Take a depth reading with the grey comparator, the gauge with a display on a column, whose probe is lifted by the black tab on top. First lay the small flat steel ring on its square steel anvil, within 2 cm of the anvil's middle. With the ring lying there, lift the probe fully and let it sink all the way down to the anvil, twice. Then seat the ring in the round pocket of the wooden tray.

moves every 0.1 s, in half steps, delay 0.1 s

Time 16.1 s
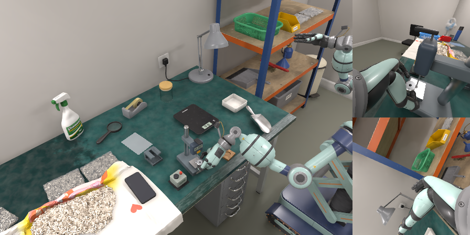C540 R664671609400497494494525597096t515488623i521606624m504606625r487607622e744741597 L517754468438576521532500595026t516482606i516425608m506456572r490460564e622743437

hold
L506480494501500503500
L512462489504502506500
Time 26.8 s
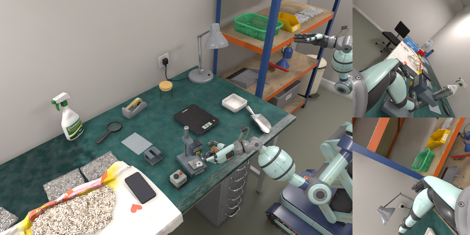C540 R664671609400497494494525596096t515488623i521606624m504606625r487607622e744741597 L522731467420528553551488585026t516482606i517426607m506456574r490460566e638753424

L499528489482492471500i500499500
L499528489482492471500e461470510
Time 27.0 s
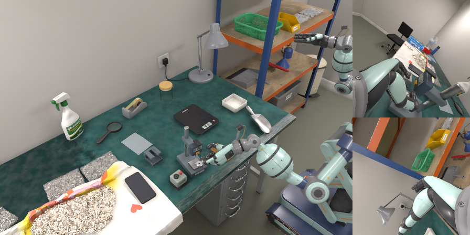C540 R664671609400497494494525597096t515488623i521606624m504606625r487607622e744741597 L521734465422540548547488587026t516482606i516425607m506456574r490460566e635751424

L499530491482492471500e460468512
L498528493482492471500
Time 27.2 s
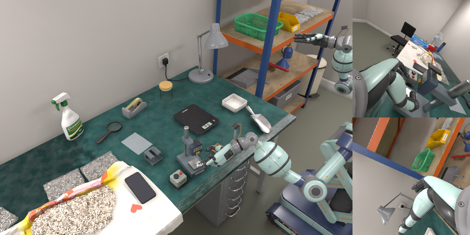C540 R664671609400497494494525597096t515488623i521606624m504606625r487607622e744741597 L521738464425551543544489589026t516482606i516425607m506456574r490460566e632748424

L495530496482492471500
L491528503480492470500
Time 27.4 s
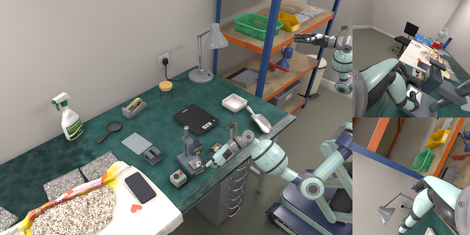C540 R664671609400496494494525597096t515488623i521606624m504606625r487607622e744741597 L521741464430561537540490591026t516482606i516425607m506456574r490460566e629745425

L486528510482492471500
L485526512485494476500
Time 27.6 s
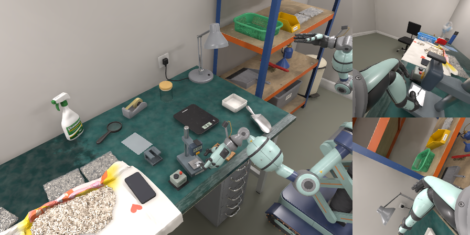C540 R664671609400497494494525597096t515488623i521606624m504606625r487607622e744741597 L520745464436570530536493593026t516482606i516425607m506456574r490460566e625742427

L487522513487496481500
L491522509492496487500
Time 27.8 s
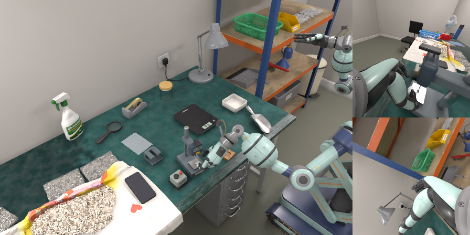C540 R664671609400497494494525596096t515488623i521606624m504606625r487607622e744741597 L518748465441577525534495594026t516482606i516425607m506456574r490460566e621740431

L494522506496498492500
L497524503
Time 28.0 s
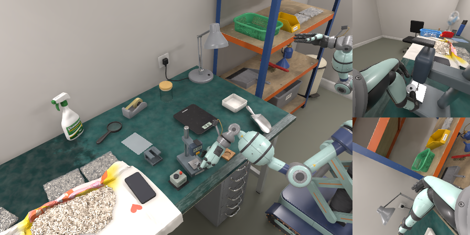C540 R664671609400497494494525597096t515488623i521606624m504606625r487607622e744741597 L517751467445580522532496595026t516482606i516425607m506456574r490460566e619738435

L498522499
L499514497
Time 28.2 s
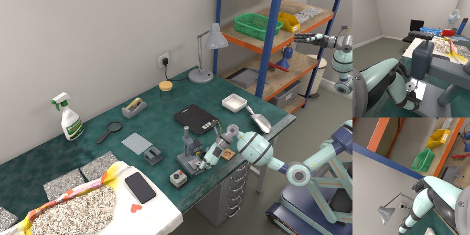C540 R664671609400497494494525597096t515488623i521606624m504606625r487607622e744741597 L517753467445581522532496595026t516482606i516425607m506456574r490460566e619739436

hold
hold
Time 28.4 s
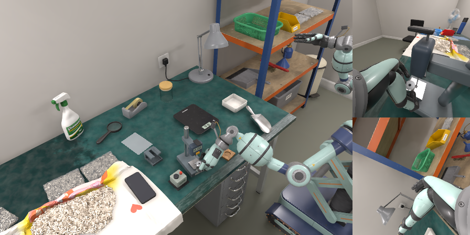C540 R664671609400497494494525597096t515488623i521606624m504606625r487607622e744741597 L516754467445581522532496595026t516482606i516425607m506456574r490460566e619739436

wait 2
Lt501497500i500503500
L506500496t501496500i500505500
hold
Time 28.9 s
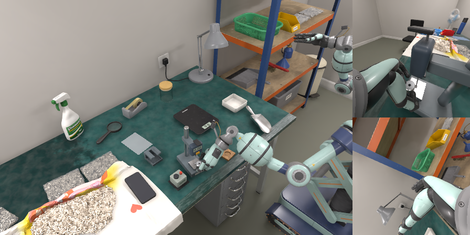C540 R664671609400497494494525597096t515488623i521606624m504606625r487607622e744741597 L516754467445581522532496595026t516481606i516425607m506456574r490460566e619739436

Lt500497500i500505500
Lt500498500i500505500
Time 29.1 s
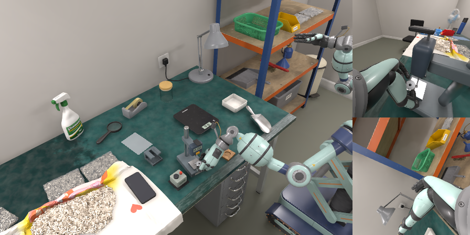C540 R664671609400497494494525597096t515488623i521606624m504606625r487607622e744741597 L516754467445580522532496595021t517478606i517429607m506456574r490460566e619739436

hold
Lt501497500i501505500
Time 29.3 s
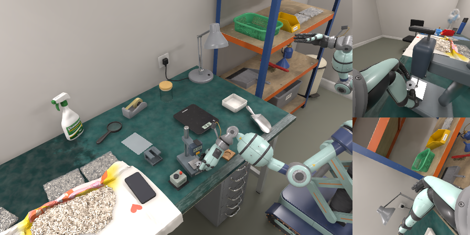C540 R664671609400497494494525597096t515488623i521606624m504606625r487607622e744741597 L516754467445580522532496595018t516477606i517432607m506456574r490460566e619739436

Lt501497500i501505500
Lt501497500i501505500
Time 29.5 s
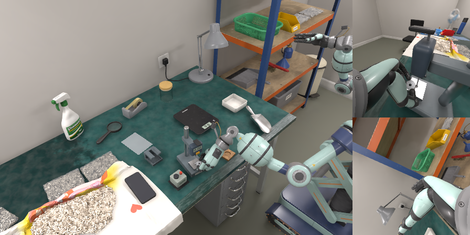C540 R664671609400497494494525597096t515488623i521606624m504606625r487607622e744741597 L516755467445581522532496595016t517476606i517434608m506456574r490460566e619739436

Lt500500499i500501500
Lt500497499i500503498m500500499r500499498
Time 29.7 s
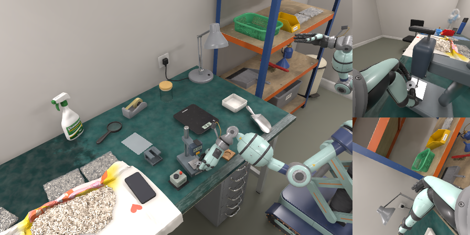C540 R664671609400497494494525597096t515488623i521606624m504606625r487607622e744741597 L516754467445580522532496595014t517475607i518435608m506456574r490460566e619739436

L503498499t500495498i501505497m500500497r500500497
L515486499500502500500t500494498i501506497e492492506
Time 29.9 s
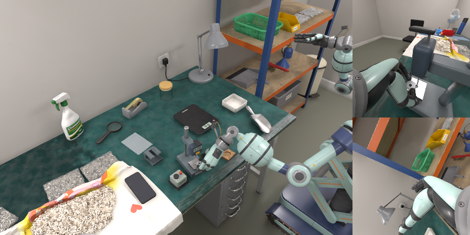C540 R664671609400497494494525597096t515488623i521606624m504606625r487607622e744741597 L516754467445580522532496595014t517475606i518435608m506456574r490460566e619739436

L528474503500504500500t500494498i501508497m500500497r500500497
L551478513501512498500m500500497r500500497
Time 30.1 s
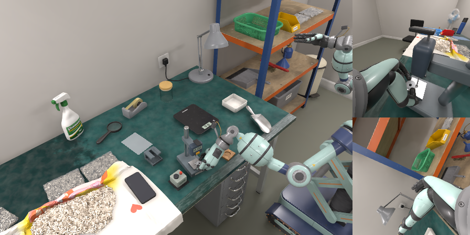C540 R663671609400497494494525596096t515488623i521606624m504606625r487607622e744741597 L517754467445581523533496594014t518474607i518435608m506456571r490460564e619739435

L570494530499518496500t500494497m500500497
L582504538499522496500m500500497r500500497
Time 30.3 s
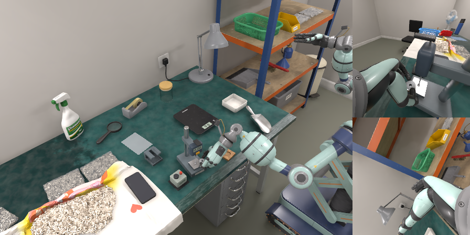C540 R664671609400497494494525597096t515488623i521606624m504606625r487607622e744741597 L522751468446581524536496593014t518474607i517435608m506456570r490460562e621739432

L585506541499524496500e523522487
L587506542499526496500m500500497r500499497e522518486
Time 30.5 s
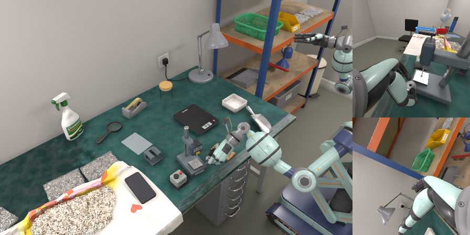C540 R664671609400496494494525597096t515488623i521606624m504606625r487607622e744741597 L530751473449582528543496590014t518474607i517435608m506456568r490460561e624742430

L587504542499524496500e520518492
L583506541499524496500m500500497r500499498e518518497
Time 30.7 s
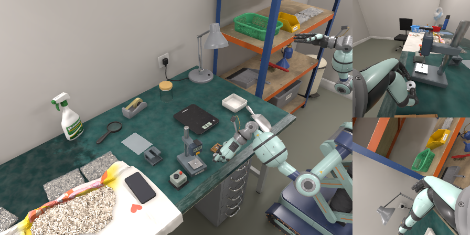C540 R664671609400497494494525597096t515488623i521606624m504606625r487607622e744741597 L539752478453582532551495586013t518474607i517435609m506456567r490460559e627744426

L576508538499522496500e516516501
L554518527501516498500e513514504
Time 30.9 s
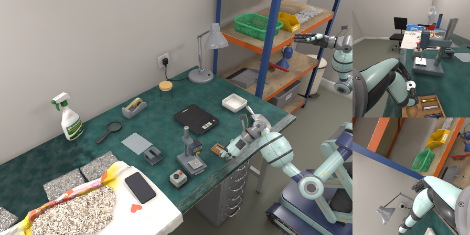C540 R664671609400496494494525597096t515488623i521606624m504606625r487607622e744741597 L548753482457583536558495581013t518474607i517435609m506456565r490459558e630746424

L531526515501508498500t499494497m500499499r500499499
L513522504501504498500
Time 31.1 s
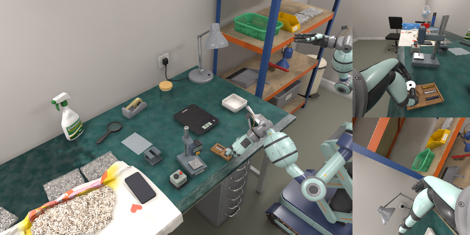C540 R664670609400496494494525597096t515488623i521606624m504606625r487607622e744741597 L554754486460583538563495577013t518474607i517435609m506456564r490459557e633748423

hold
hold
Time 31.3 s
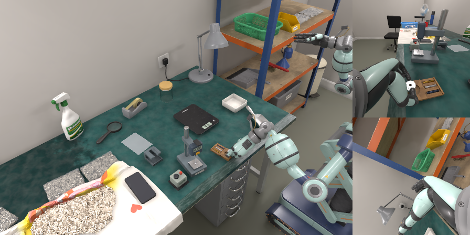C540 R664671609400497494494525597096t515488623i521606624m504606625r487607622e744741597 L556757487461584539564494576014t517474607i517435609m506455563r490458556e634749423

hold
hold
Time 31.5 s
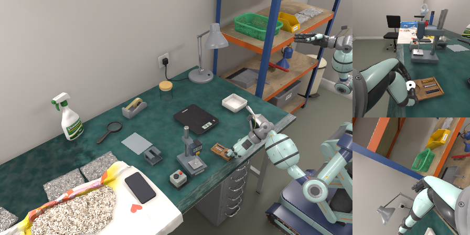C540 R664671609400497494494525597096t515488623i521606624m504606625r487607622e744741597 L556757487461584539564494576014t517474607i517435609m506455563r490458556e634749423

L501500498
L497502501
L496504505
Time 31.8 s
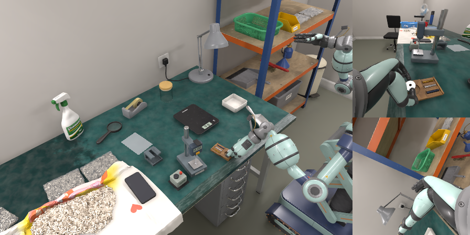C540 R664671609400497494494525597096t515488623i521606624m504606625r487607622e744741597 L555757487461584539564494576014t517474607i517435609m506455563r490458556e634749423

L497504508
L498506506
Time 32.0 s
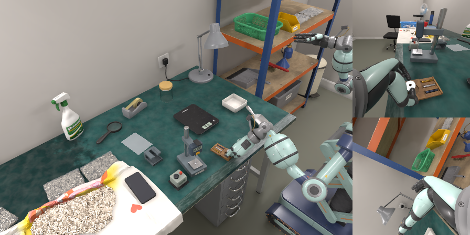C540 R664671609400497494494525597096t515488623i521606624m504606625r487607622e744741597 L555758488461584539564494576014t517474607i517435609m506455563r490458556e634749424

L498506506
L497506503
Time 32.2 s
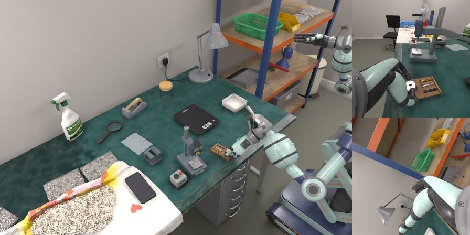C540 R664671609400497494494525597096t515488623i521606624m504606625r487607622e744741597 L554759489461584539564494576014t517474607i517435609m506455563r490458556e634749424

L497506503
L497508501
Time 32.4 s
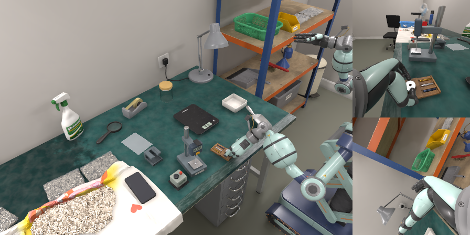C540 R664671609400497494494525597096t515488623i521606624m504606625r487607622e744741597 L554759489461584539564494576014t517474607i517435609m506455563r490458556e633749425

L496508499
L497508497
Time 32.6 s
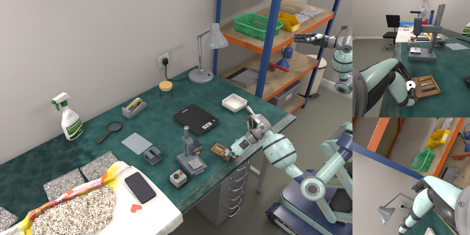C540 R664671609400497494494525597096t515488623i521606624m504606625r487607622e744741597 L553760490461584539564494576014t517474607i517435609m506455563r490458556e633750426

L499506496
L499506496
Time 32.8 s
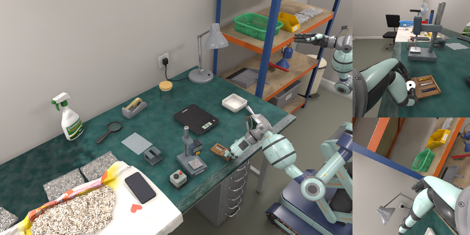C540 R664671609400497494494525597096t515488623i521606624m504606625r487607622e744741597 L553761490462584539564494576014t517474607i517435609m506455563r490458556e634750426

L499506496
L501508496
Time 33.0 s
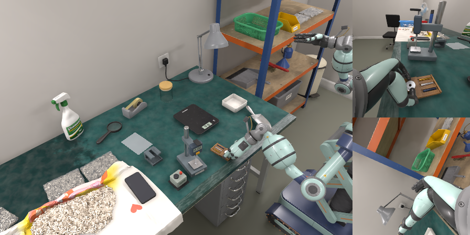C540 R664671609400497494494525597096t515488623i521606624m504606625r487607622e744741597 L553762489461584539564494576014t517474607i517435609m506455563r490458556e634750425

L503508497
L501498498
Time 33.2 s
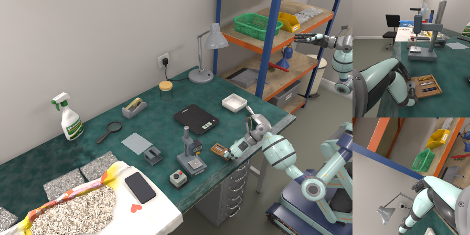C540 R664671609400496494494525597096t515488623i521606624m504606625r487607622e744741597 L553762489461583539564494576014t517474607i517435608m506455563r490458556e634750425

L501496498
hold
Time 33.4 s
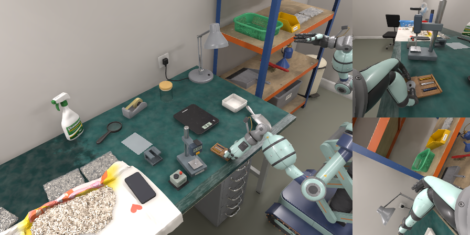C540 R664671609400496494494525597096t515488623i521606624m504606625r487607622e744741597 L552762489461584539564494576014t517474607i517435609m506455563r490458556e634750425

hold
hold
hold
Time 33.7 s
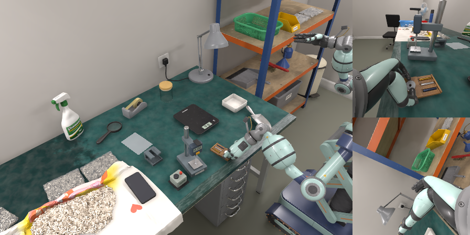C540 R664671609400497494494525597096t515488623i521606624m504606625r487607622e744741597 L553762489461584539564494576014t517474607i517435609m506455563r490458556e634750426

L501500496
hold
hold
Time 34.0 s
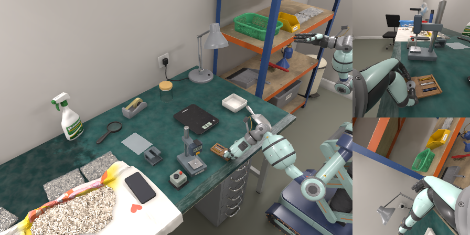C540 R664671609400497494494525597096t515488623i521606624m504606625r487607622e744741597 L552762489461584539564494576014t517474607i517435609m506455563r490458556e634750426

hold
L503498497
hold
L506498496
L503500497
